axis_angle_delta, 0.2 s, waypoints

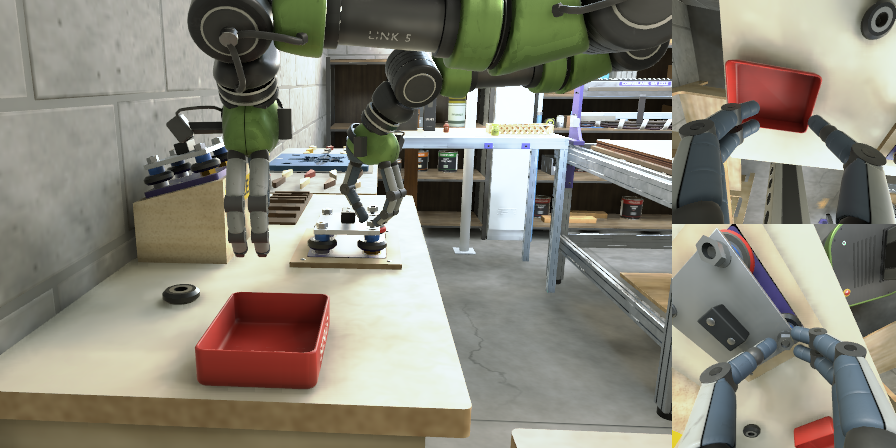R 547 7 75, -1 0 -100, -98 20 1, 17, tips 0 -17 144, 12 16 146, -12 18 146. L 558 368 131, 0 0 -100, 37 -93 0, 54, tips 0 36 145, 12 -35 146, -12 -35 146. Base. Camera 247 897 291, 37 -90 -24, -93 -38 0

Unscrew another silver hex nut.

right position: 0.1 0.0 0.1; rotation: -0.01 -0.02 -1.00 34.1; gripper: 2.0; thumb: 0.0 -0.3 0.1; index: 0.0 0.2 0.0; middle: 0.0 0.1 0.0
left position: 0.0 0.0 0.0; gripper: 5.4; thumb: 0.0 0.0 0.0; index: 0.0 0.0 0.0; middle: 0.0 0.0 0.0
base: 0.0 0.0 0.0
